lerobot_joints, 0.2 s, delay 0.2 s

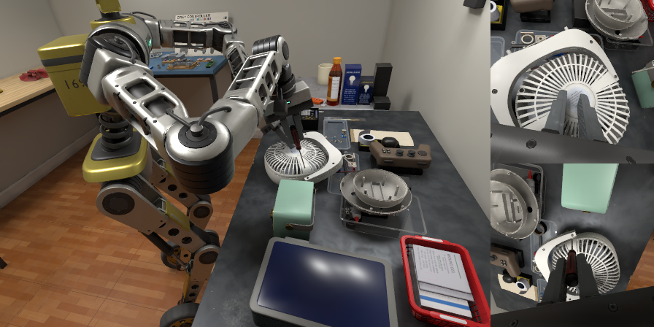R joints 56 62 -53 124 -112 94 152, 414 -255 938, 28 0 -96, -95 14 -27, 14. L joints 82 5 -109 93 39 -48 -111, 456 -140 849, 48 -47 -74, -70 -71 0, 16. Torso joints 395. Base. Camera 184 -796 1271, 15 81 -57, 97 -24 -8
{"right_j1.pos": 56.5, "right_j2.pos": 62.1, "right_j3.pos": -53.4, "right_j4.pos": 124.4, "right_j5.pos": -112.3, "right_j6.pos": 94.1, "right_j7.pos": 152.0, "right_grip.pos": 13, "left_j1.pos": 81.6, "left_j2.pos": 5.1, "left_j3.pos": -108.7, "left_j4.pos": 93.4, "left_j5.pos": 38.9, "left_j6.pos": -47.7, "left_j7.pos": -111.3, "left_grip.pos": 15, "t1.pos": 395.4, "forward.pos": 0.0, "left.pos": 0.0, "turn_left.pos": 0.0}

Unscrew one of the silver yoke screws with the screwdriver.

{"right_j1.pos": 54.4, "right_j2.pos": 61.0, "right_j3.pos": -54.9, "right_j4.pos": 122.5, "right_j5.pos": -115.3, "right_j6.pos": 91.7, "right_j7.pos": 151.3, "right_grip.pos": 0, "left_j1.pos": 80.0, "left_j2.pos": 4.6, "left_j3.pos": -109.4, "left_j4.pos": 91.7, "left_j5.pos": 37.4, "left_j6.pos": -46.6, "left_j7.pos": -111.1, "left_grip.pos": 15, "t1.pos": 395.4, "forward.pos": -0.3, "left.pos": 0.0, "turn_left.pos": 0.0}
